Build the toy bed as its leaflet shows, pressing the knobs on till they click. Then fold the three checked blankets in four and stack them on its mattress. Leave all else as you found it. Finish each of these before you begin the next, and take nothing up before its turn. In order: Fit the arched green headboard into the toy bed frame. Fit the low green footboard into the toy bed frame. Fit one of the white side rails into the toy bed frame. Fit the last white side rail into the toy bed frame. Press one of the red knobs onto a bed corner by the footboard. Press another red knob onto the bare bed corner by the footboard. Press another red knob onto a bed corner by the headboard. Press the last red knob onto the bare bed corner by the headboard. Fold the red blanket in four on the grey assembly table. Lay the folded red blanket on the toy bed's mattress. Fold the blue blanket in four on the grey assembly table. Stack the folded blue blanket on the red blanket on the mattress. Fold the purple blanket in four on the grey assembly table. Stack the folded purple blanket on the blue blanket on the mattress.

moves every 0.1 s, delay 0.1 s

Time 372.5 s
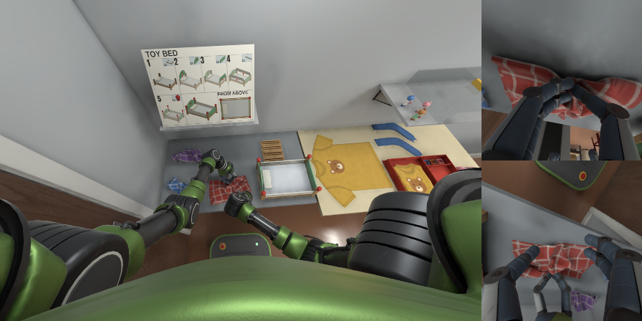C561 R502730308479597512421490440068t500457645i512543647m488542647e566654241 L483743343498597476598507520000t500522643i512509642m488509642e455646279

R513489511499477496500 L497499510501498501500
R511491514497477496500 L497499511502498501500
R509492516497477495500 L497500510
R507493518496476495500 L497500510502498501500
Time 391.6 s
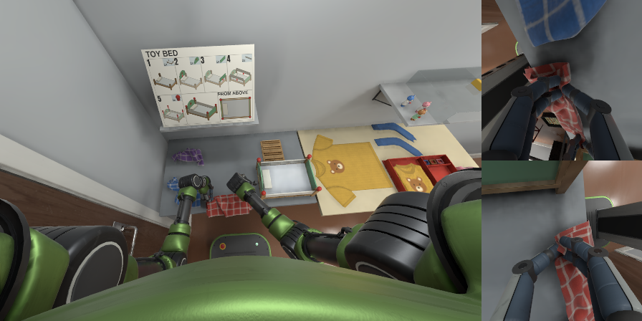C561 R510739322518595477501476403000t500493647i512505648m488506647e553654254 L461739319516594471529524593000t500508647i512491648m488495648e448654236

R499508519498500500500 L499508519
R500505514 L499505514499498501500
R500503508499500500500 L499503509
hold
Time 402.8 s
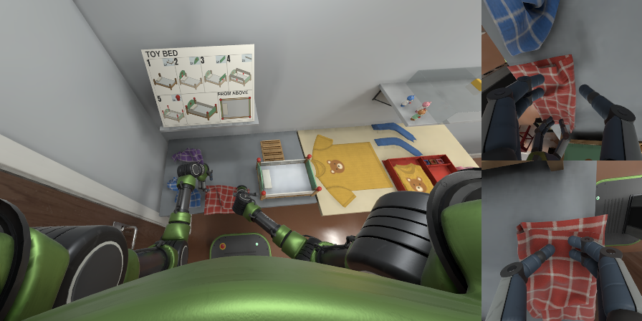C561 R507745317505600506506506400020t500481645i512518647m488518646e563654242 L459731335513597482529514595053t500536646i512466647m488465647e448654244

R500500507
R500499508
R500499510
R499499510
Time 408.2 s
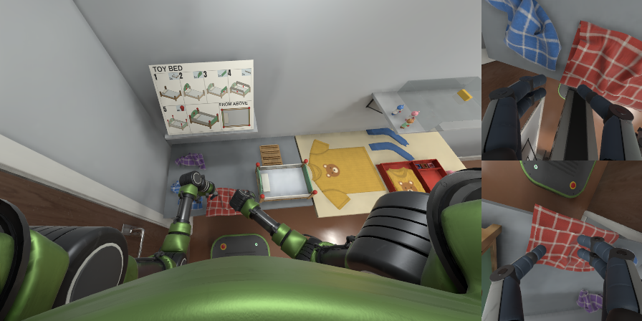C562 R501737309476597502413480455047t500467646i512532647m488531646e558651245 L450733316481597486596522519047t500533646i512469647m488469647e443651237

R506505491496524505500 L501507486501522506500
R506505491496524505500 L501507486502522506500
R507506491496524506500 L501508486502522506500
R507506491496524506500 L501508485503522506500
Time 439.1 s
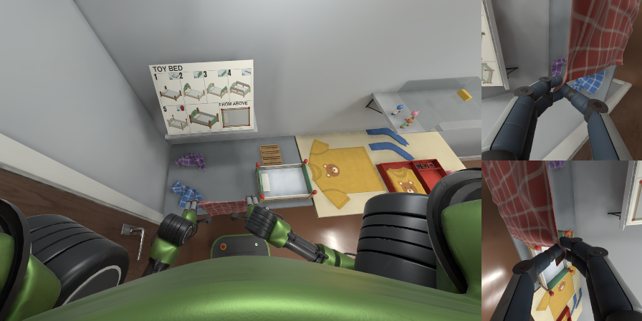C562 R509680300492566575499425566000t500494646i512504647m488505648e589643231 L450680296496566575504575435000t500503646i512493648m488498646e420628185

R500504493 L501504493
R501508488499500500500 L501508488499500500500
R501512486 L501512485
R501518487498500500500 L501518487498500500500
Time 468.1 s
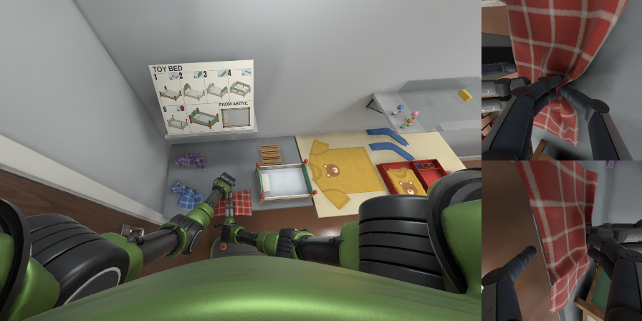C562 R482760306494558582497418558080t500451646i512548647m488548646e541650253 L481756327502595468494532595000t500504646i512492647m488491647e452649263

R501500498t500504500i500496500m500495500
R502500496t500512500i500488500m500488500 L500499500
R503500493i500488500m500487500 L500498502501500500500
R504499491t500512500i500488500m500488500 L500497503502500500500
R506499489t500512500i500488500m500488500 L500496505503500500500
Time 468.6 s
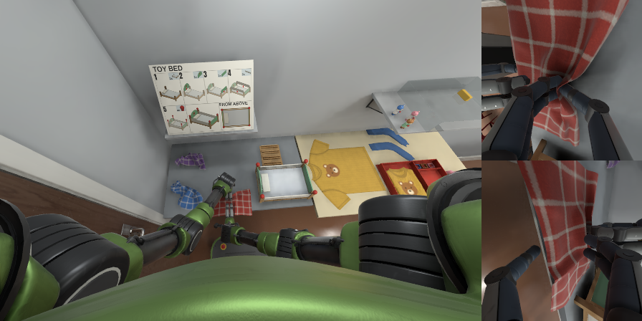C562 R483760305495558582497418558062t500460646i512540647m488539646e541651253 L481756327502595468494532595000t500504646i512492647m488491647e452649263

R507498488t500503500i500498500m500499500 L500496505503500500500
R509497488499500499500t500508498i500494499m500494499 L500495506503500500500
R509494489t500504500i500495500m500496500 L500495505503500500500
R510493490498500499500t500507498i500494499m500495499 L501495505503500500500
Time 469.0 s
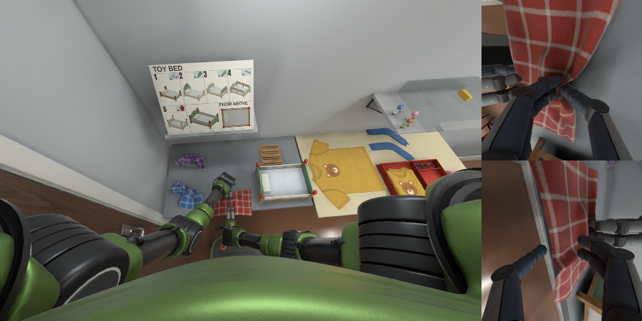C562 R484760302495558581497418558046t500468646i512532647m488531646e544651251 L481755329502596471494529595000t500504646i512492647m488491647e452649263

R510492491497500500500t500501501i500498501m500498501 L501495505503500500500
R510492492497500500500t500504500i500497500m500498500 L501495504
R511492493497500500500t500509498i500493499m500493499 L501494504502500500500
R511492493496500500500t500499500i500499500m500499500 L501494503
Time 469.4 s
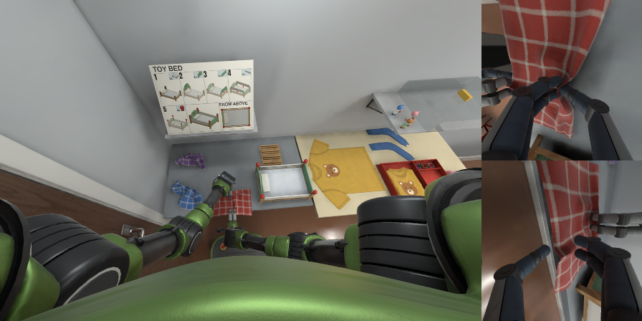C562 R487758299495560580496420560036t500473645i512527647m488527646e551651250 L481754331502596474494526596000t500504646i512492647m488491647e452649262

R511492494495500500500i500501500 L502494503502500500500
R510492495495500500500m500503501 L502494503
R508492496495500500500 L502494502
R507494496 L501495502
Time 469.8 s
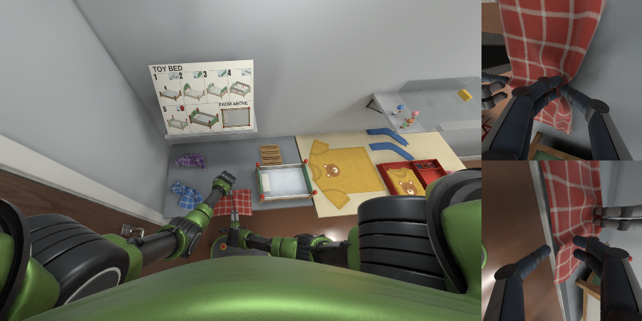C562 R491756298495564577496423564035t500474645i512525646m488525646e557651248 L481752332502597475494525597000t500504646i512492647m488491647e452649261

R505495497497500500500 L501496501
hold
hold
hold
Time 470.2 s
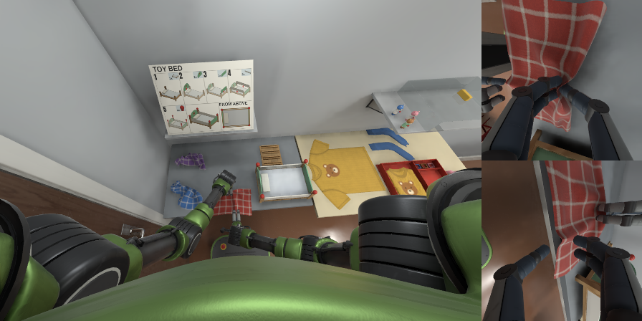C562 R493754297495567574496425567036t500473645i512526646m488526647e560651247 L482751333502597476494525597000t500504646i512492647m488491647e451649261

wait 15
R500499500499498498500
R500498500498495497500
R500496501496491494500
R501495501494488492500
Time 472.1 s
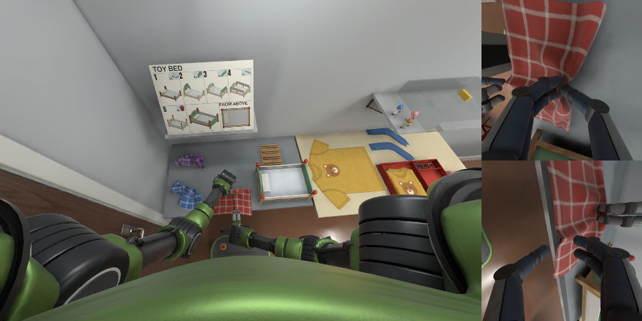C562 R493754297494568574494426567036t500473645i512526646m488526647e560651247 L482751333502597476494525597000t500504646i512492647m488491647e451649261

R500494502493484490500
R500493502493482489500
R500493503493481488500
R500493503494481487500
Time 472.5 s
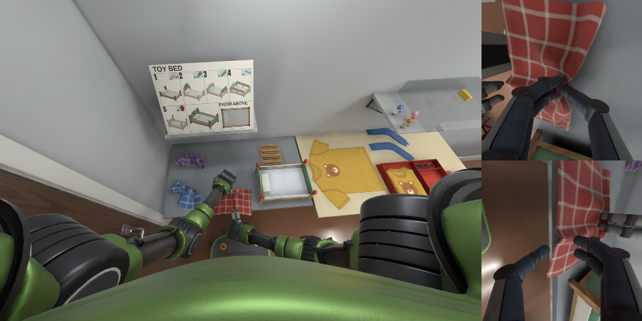C562 R493752297490573568477432570036t500473645i512526646m488526647e560651246 L482751333502597476494525597000t500504646i512492647m488491647e451649261

R499493503494482486500
R499493503495482486500
R499492503496482486500
R500493503496482486500
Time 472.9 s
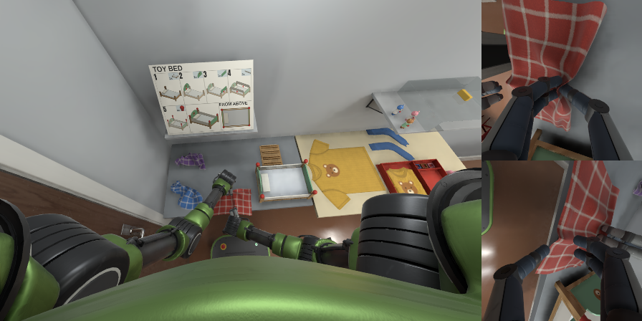C562 R492751298488579561455441567036t500473645i512526646m488526647e558651247 L482751333502597476494525597000t500504646i512492647m488491647e451649261

R500494503496482487500
R499495503496482488500
R499497503496481489500
R499498504495481490500
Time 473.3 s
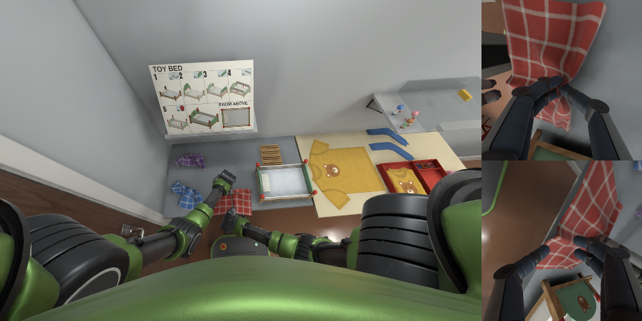C562 R492749299488583555435452559036t500473645i512526646m488526647e556651248 L482751333502597476494525597000t500504646i512492647m488491647e452649261

R499499504495480491500
R499499504495480492500
R499500504495480492500
R500500504496481491500
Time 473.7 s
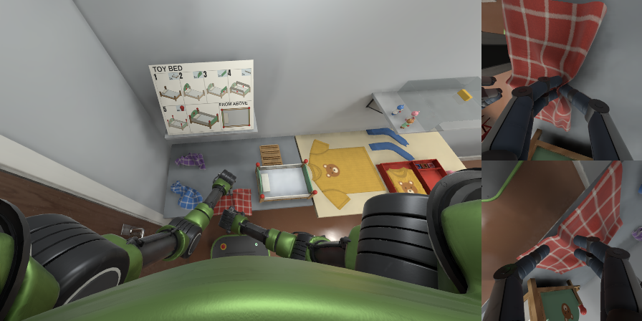C562 R492748301486587548420462545036t500473645i512526646m488526647e553651249 L482751333502597476494525597000t500504646i512492647m488491647e452649261

R500500504497481490500
R499500504497481490500
R498500504498480490500
R498500504498480491500
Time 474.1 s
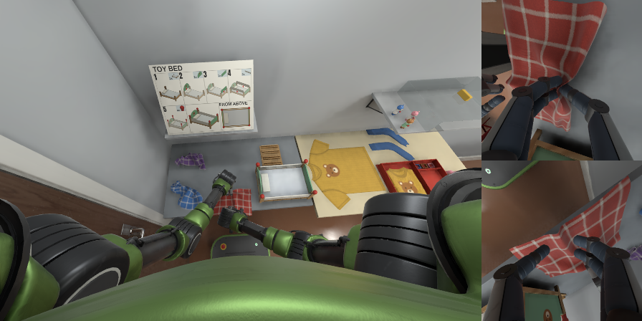C562 R492749302485590541409472529036t500473645i512526646m488526647e551651250 L482751333502597476494525597000t500504646i512492647m488491647e451649261

R499500504498480491500
R499501504499480491500
R499502504499479492500
R498504504499479493500
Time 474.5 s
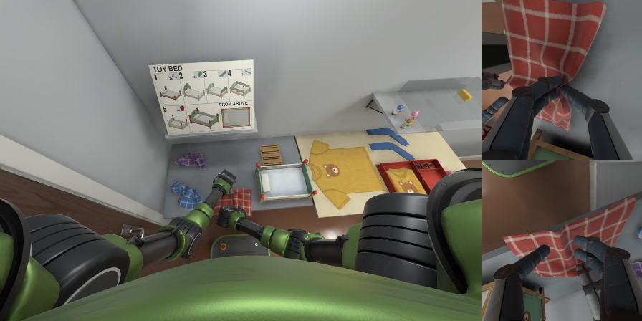C562 R491749303486592536402481509036t500473645i512526646m488526647e549651251 L482751333502597476494525597000t500504646i512492647m488491647e452649261

R498505505498480494500
R499505504498483495500
R500504504499486496500
R500503502499490497500
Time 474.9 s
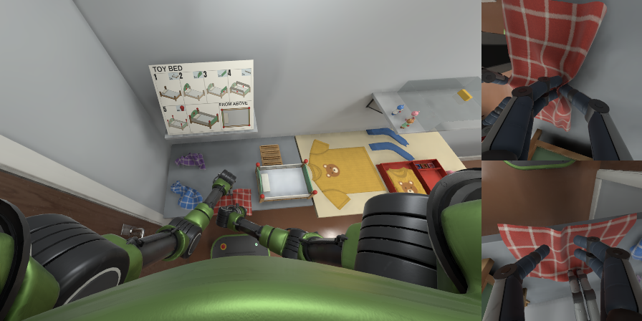C562 R491750305485594531401488488036t500473645i512526646m488526647e547651252 L482751333502597476494525597000t500504646i512492647m488491647e452649261

R500502501500493498500
hold
hold
hold
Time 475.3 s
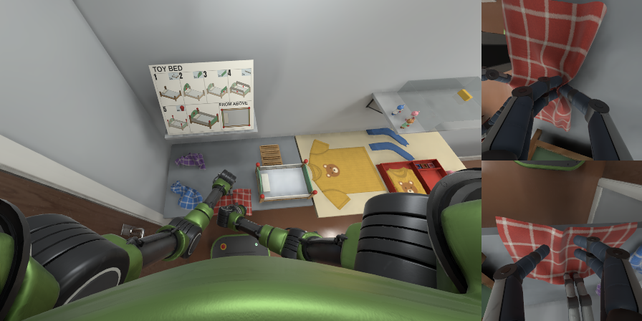C562 R491751305485595529403491479036t500473645i512526646m488526647e547651252 L482751333502597476494525597000t500504646i512492647m488491647e452649261

hold
L500502500
L499504501
L499507502
L498508503499500500500
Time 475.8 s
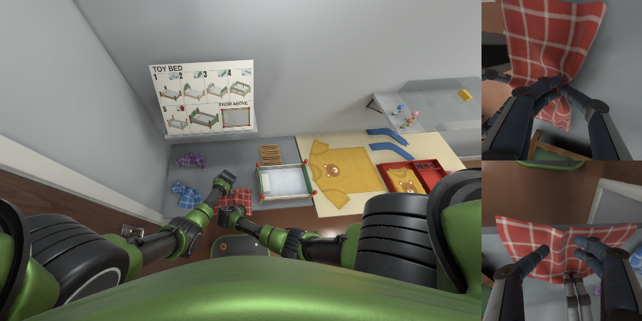C562 R491751306485595529403491479036t500473645i512526646m488526647e547651252 L482752333502597475494525597000t500504646i512492647m488491647e452649261

L499508503
L499507503
L499505502
hold
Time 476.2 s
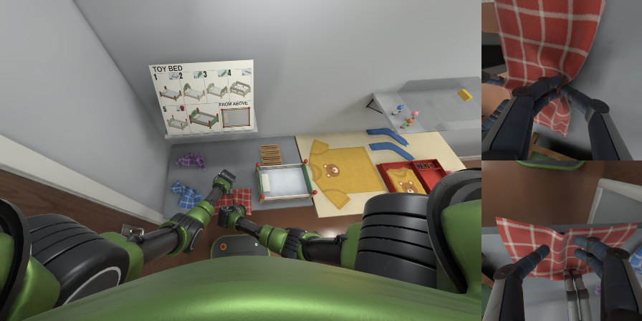C562 R491751306485595529403491479036t500473645i512526646m488526647e547651252 L481754334502597475494526596000t500504646i512492647m488491647e453648265

hold
hold
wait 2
R502497500499497500500t500491500i500509500m500509500 Lt500487492i500511495m500510495
R504495501499494500500t500483500i500517500m500517500 Lt500507499i500493499m500493499
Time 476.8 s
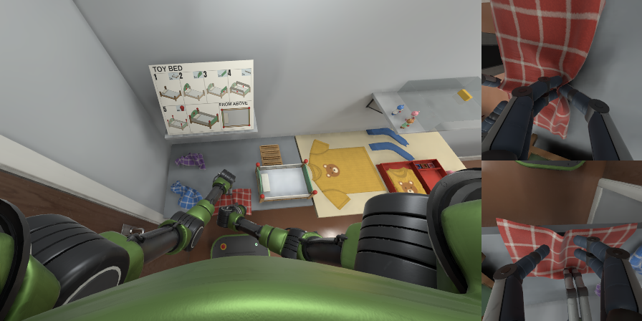C562 R491751306485595529403491479036t500473645i512526646m488526647e547651252 L481755334502597475494526597000t500504646i512492647m488491647e453648266

R507491502499489500500 L501499500t500531500i500472500m500473500
R510489502498485500500t500490500 Lt500538500i500465500m500467500
R512487504498480500500 L501498501t500534500i500470500m500471500
R513486505497478499500 L500498501t500517499i500484499m500485499
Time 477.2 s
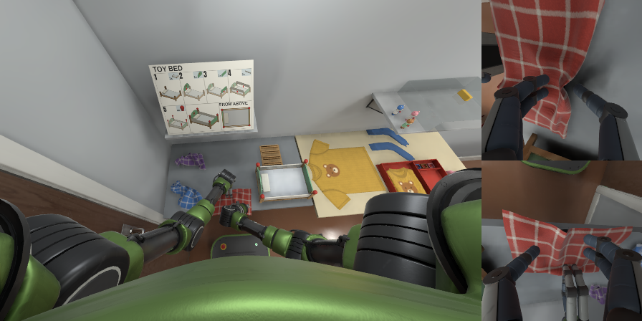C562 R493749306482595525406490468068t500457645i512542646m488542647e551651250 L481755334502597475494526597049t500533646i512467648m488467647e453648266

R512488507497476499500 L500496502
R511490509497476499500 L499495502
R510493511496475498500 L498493501
R508495513496475498500 L497493500
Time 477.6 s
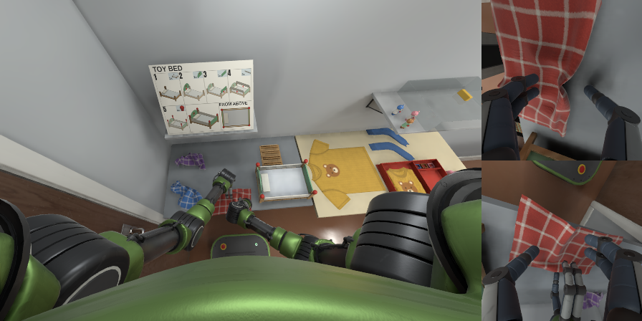C562 R496746308477596516417490446069t500456645i512543646m488543647e557651246 L481754335502597475494526596069t500544646i512457647m488457647e453648266

R507496514495475497500 L495491499501500500500
R506497514495476497500 L493490498502500501500
R506497514495476496500 L490488498503500501500
R506498514496476496500 L488487498
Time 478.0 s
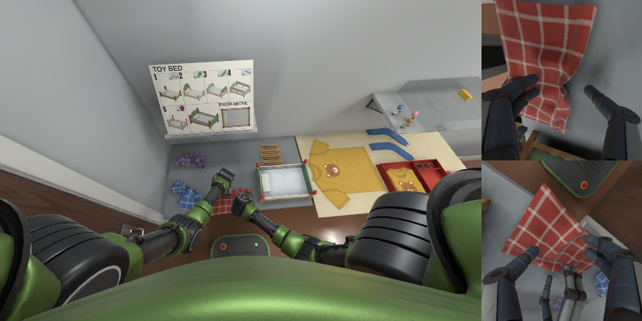C562 R498744312477597505433488427069t500456645i512543646m488543647e558651245 L480751335502597476494524597070t500544646i512457647m488457647e452649264

R506498514496476496500 L486489497503500500500
R505499515496476496500 L484493496
R504500516496476495500 L483496496502500500500
R503501518497476495500 L482498496
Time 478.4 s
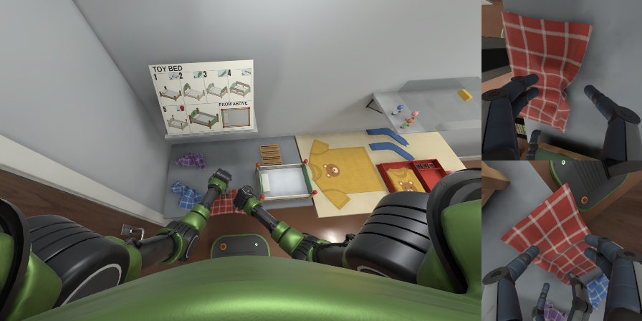C562 R500744317481598495453486413069t500456645i512543646m488543647e556651246 L475748335501598478494522597070t500544646i512457647m488457647e449650258

R502504520497475495500 L481498496
R501506523497475495500 L481498496502500500500
R500508525497476495500 L481498496
R500508526498476495500 L482499496502500500500
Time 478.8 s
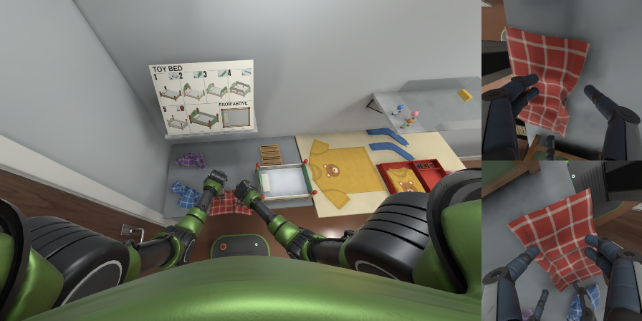C562 R501746323489599487477485404069t500456645i512543646m488543647e552651251 L470748334501598480494520598070t500544646i512457647m488457647e447651255

R500508524498478495500 L484502495502500500500
R500507521499481496500 L486503496
R500506516499485496500 L490504495502500501500
R500504512500489497500 L493504496
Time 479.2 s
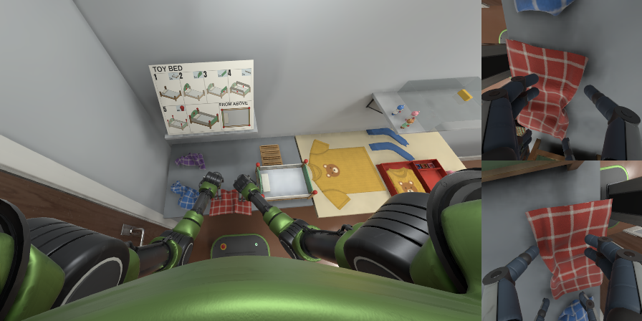C562 R501748330498599483498483401069t500456645i512543646m488543647e546651259 L465748333502598481494519598070t500544646i512457647m488457647e446651251

R500502507500493498500 L496503497
L498501498501500500500
hold
R500500500
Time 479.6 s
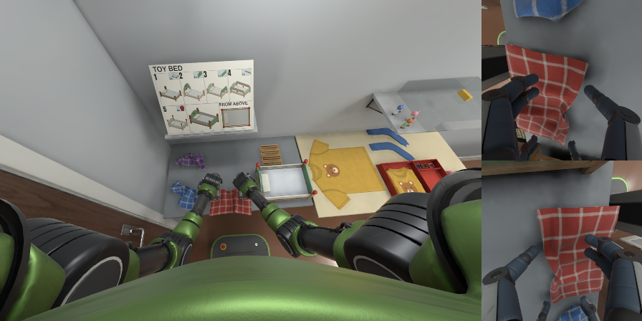C562 R501749333501598483506483402069t500456645i512543646m488543647e544650262 L463750332501598483494517598070t500544646i512457647m488457647e445651250

hold
hold
R500506501 L499506503
R501513503 L498513505
R501518503 L497518506
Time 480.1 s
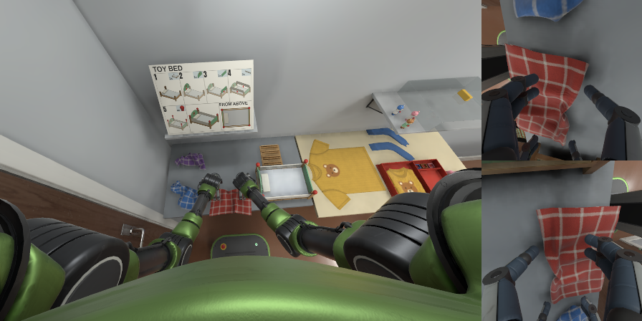C562 R501750333501599483506483402069t500456645i512543646m488543647e544650263 L463750332501599483494517598070t500544646i512457647m488457647e445651250

R501518502 L498519504
R500513500 L499513502
hold
L500502499
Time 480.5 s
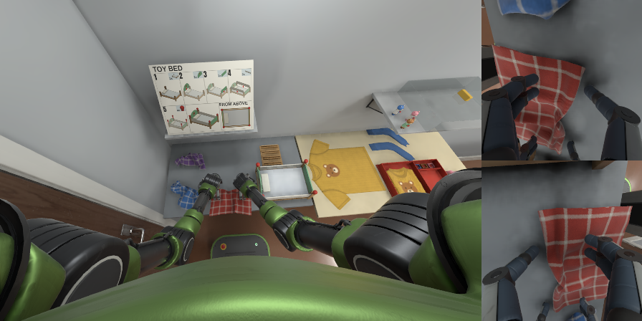C562 R501755334501598483506483402069t500456645i512543646m488543647e541649266 L463755334501598483494517598070t500544646i512457647m488457647e446650255

R500500499
hold
hold
R500500500499500500500t500504500i500496500m500496500 L500500499499500500500t500496500i500504500m500504500
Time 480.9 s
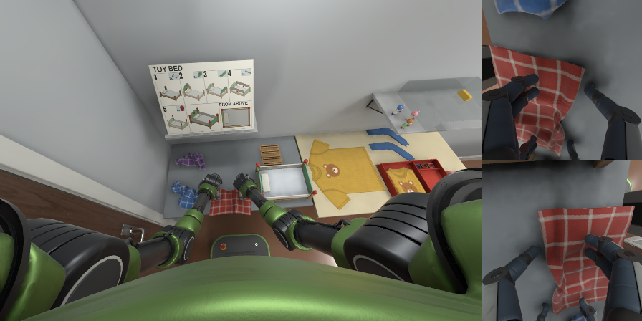C562 R501756334501599483506483402070t500456645i512543646m488543647e541649267 L463756334501599483494517598070t500544646i512457647m488457647e446650256

R500500499498500500500t500512500i500488500m500488500 L500500499498500500500t500488500i500512500m500512500
Rt500512500i500488500m500488500 Li500512500m500512500
R501499498497500500500t500512500i500488500m500488500 L500500498497500500500t500488500i500512500m500512500
Rt500503500i500498500m500498500 L500499498497500500500t500498500i500502500m500502500
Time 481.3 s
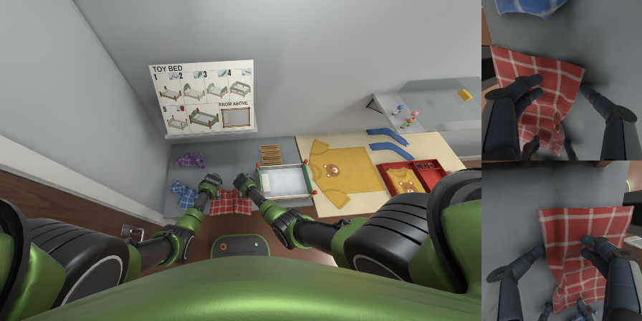C562 R501756334501598481506481402053t500465645i512534646m488535647e541649268 L462756334501598482494518598053t500536646i512465647m488465647e447650256

R501499498497500500500t500508498i500494499m500494499 L500499498497500500500t500492498i500506499m500506499
Rt500501500i500499500m500499500 L500499499497500500500t500486497i500511498m500511498
R500500498497500500500t500507499i500494499m500494499 L500500498t500497500i500503500m500503500
R500500498497500500500t500500501i500498500m500498500 L501500498497500500500t500498500i500503500m500503500
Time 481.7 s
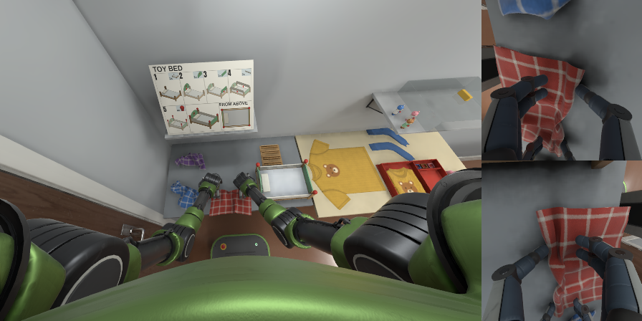C562 R501756334501598479506479402039t500472644i512528646m488528646e540648269 L462756333501598479494521597036t500527644i512473646m488473646e447650258

R500500498497500500500t500504499i500497499m500496499 Lt500505502i500497501m500497501
R500500498497500500500t500498501i500500501m500500501 L501500498497500500500
R500500498
R500499497t500498501m500501501 L500499497
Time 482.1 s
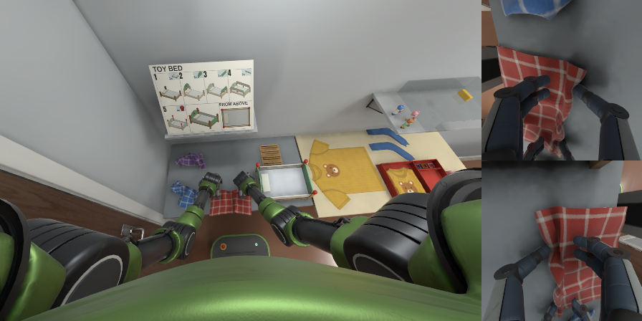C562 R501756333501597476506476403034t500474645i512526646m488525646e540648270 L463756333501597476494524597035t500526645i512474646m488474646e447650259

R501499495 L500500495
R501499494 L500500493
R501500493 L501500492t500501500
R501500493 L501500492499500500500
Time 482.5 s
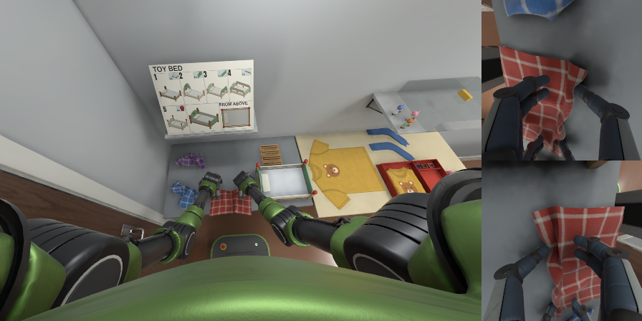C562 R501756332501597475506475403037t500472646i512526647m488527647e540648269 L463756332501597475494525597037t500528646i512473647m488474646e447650258

R501500493 L501500492
R501500493 L500501493
R501500493 L500501493t500499500
L500501494
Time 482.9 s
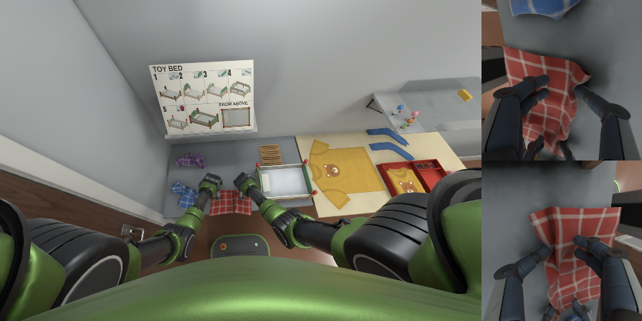C562 R501756330501597475506475403037t500472646i512526647m488527647e541649268 L463756330501597474494526596038t500529646i512473647m488474646e447650257

R500500496
Lt500498500
hold
hold
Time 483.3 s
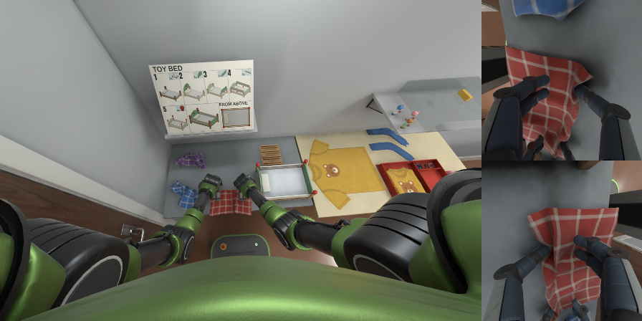C562 R501756329501597475506475403037t500472646i512526647m488527647e541649267 L463756329501597475494525597038t500529646i512473647m488474646e446650256

R500500500t500505500i500495500m500495500 L500501500t500495500i500504500m500504500
R500500501m500494500 L500501501i500505500m500505500
R500500503t500505500i500495500 L500501502t500495500
R500500504t500505500i500494500m500494500 L500501503t500495500i500505500m500505500
R500500504t500505500i500495500m500494500 L500501503t500495500i500505500m500505500
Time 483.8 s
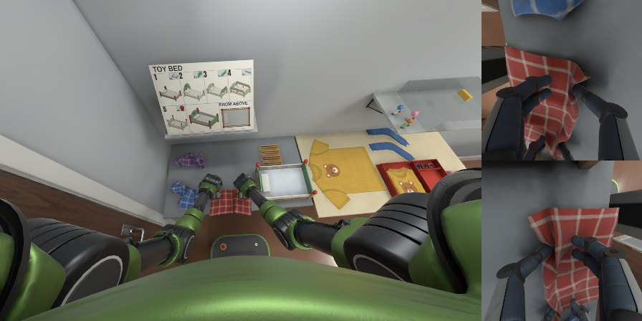C562 R501756330501597475506475403028t500476646i512522647m488522647e541649267 L463756330501597474494526596030t500524646i512477647m488478646e447650257

R500500504t500505500i500494500m500494500 L500501503t500495500i500505500m500505500
R500500504t500505500i500494500m500494500 L500501503t500495500i500505500m500505500
R500500504t500505500i500494500m500494500 L500500503t500495500i500505500m500505500
R500500503t500505500i500494500m500494500 L500500504t500495500i500505500m500505500
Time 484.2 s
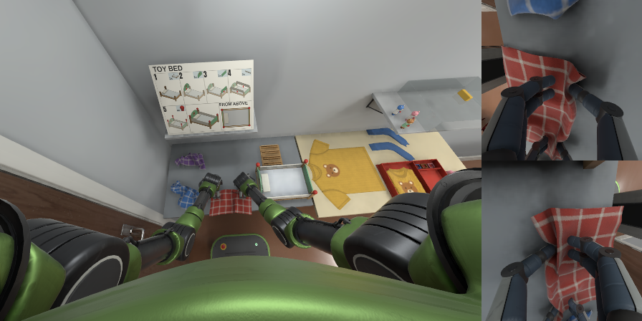C562 R501756331501597475506474403017t500482646i512516647m488515647e540648269 L463756331501597474494526596019t500519645i512483647m488483647e447650258

R500501503t500505500i500494500m500494500 L500500504t500495500i500505500m500505500
R500501504t500505500i500494500m500494500 L500500504t500495500i500505500m500505500
R500500504t500505500i500494500m500494500 L500500504t500495500i500505500m500505500
R500500503t500505500i500494500m500493500 Lt500495500i500505500m500505500
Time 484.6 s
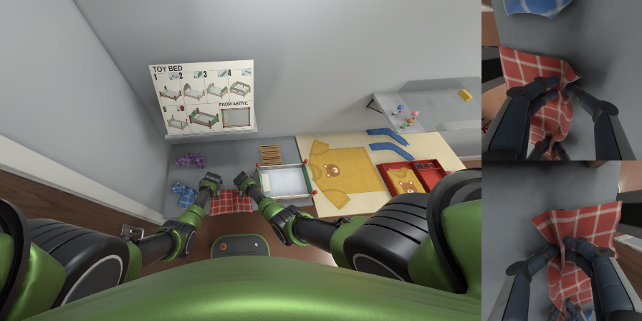C562 R501757332501597474506474404005t500488646i512510647m488509647e539648270 L463757332501597474494526596008t500513646i512488647m488488647e447650260

R500500501t500505500i500494499m500493499 L500500502t500495500i500505500m500505500
Rt500506500i500493499m500493499 Lt500495500i500505500m500505500
Rt500503499i500496499m500496498 Lt500494500i500506500m500506500
Rt500509496i500492497m500491496 Lt500495499i500507499m500507499
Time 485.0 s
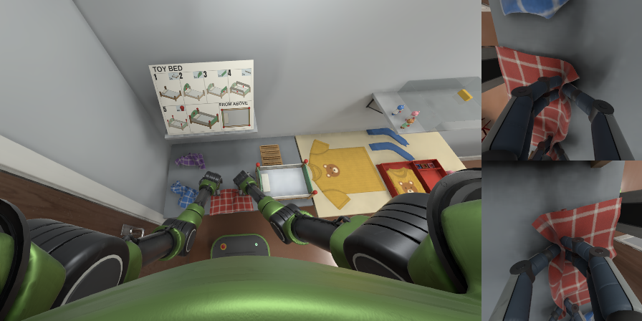C562 R501757333501597475506475403000t500490647i512506648m488506648e539647271 L463757333501597474494526596000t500509646i512492647m488493647e448649261

Rt500515492i500486493m500485493 L500499499t500497499i500506499m500505499
R501495500501500500500t500520490i500483492m500482492 L500496498502500500500t500490495i500509496m500509496
R502489500502500500500 L500490497503500500500t500483492i500513494m500513494
R503480499504500500500t500518491m500484492 L500481495504500500500t500479489i500516492m500516492
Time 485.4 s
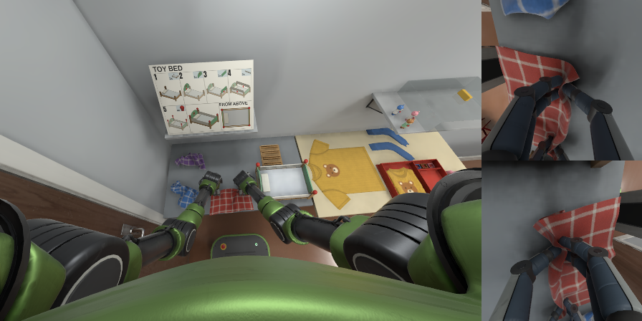C562 R501757334501597475506475403000t500492646i512504647m488504648e539647271 L463757333501597474494526596000t500509647i512493648m488494648e447650261

R504472496505500500500 L499472491504500500500
R506465492 L499465488504500500500
R507461488 L499461485
R507460484 L500460482
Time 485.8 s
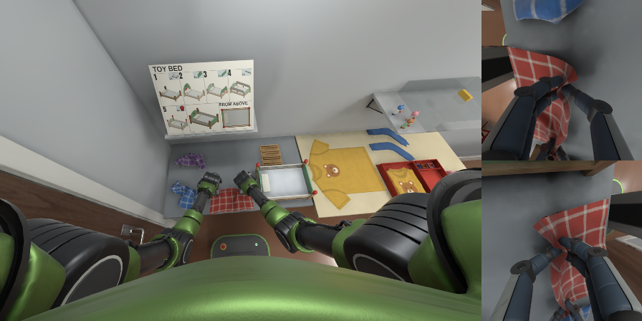C562 R502750333501598479506479402000t500492646i512504647m488504648e544650263 L462750331501598478494522597000t500508646i512493648m488495648e446651251

R506461480 L500461480
R505463477 L500463477
R505464474 L501464474
R505466471 L501465471
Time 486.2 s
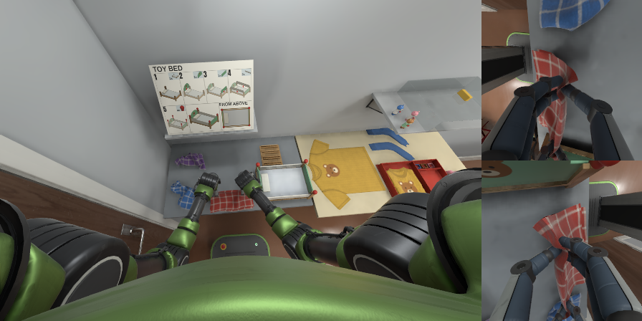C562 R504738328501598480506480402000t500492646i512504647m488504648e550651254 L462738326501598480494520598000t500508646i512493648m488495648e443651241

R505467469 L501467469
R504470466 L501470466
R504473464 L501473464
R504476463 L502476462
